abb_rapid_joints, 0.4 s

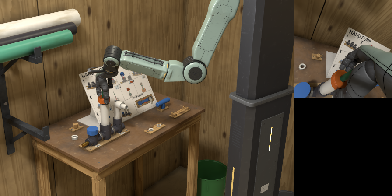R joints -56 14 93 -35 -94 66, 469 372 997, -1 -1 -100, 96 -29 0, 56, tips 18 17 149, 31 92 150, 7 93 150, -14 51 68. Torso joints 835. Base. Camera -1164 1300 1801, 75 -53 -40, -58 -81 0
MoveAbsJ [-55.6,14.2,92.7,-35.0,-93.9,65.9], vmax, fine, tool0;
g_MoveTo 56.2;
Set_thumb [18.1,17.1,148.8];
Set_index [30.7,92.2,150.0];
Set_middle [7.3,92.7,149.9];
Set_ring [-13.7,51.2,67.8];
Set_torso [835.2];
Set_base [0.0,0.0,0.0];

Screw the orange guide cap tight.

MoveAbsJ [-49.1,7.0,102.0,-19.6,-77.5,32.0], vmax, fine, tool0;
g_MoveTo 55.6;
Set_thumb [19.0,18.1,148.8];
Set_index [30.6,92.6,150.0];
Set_middle [8.3,92.7,149.9];
Set_ring [-13.7,48.1,78.8];
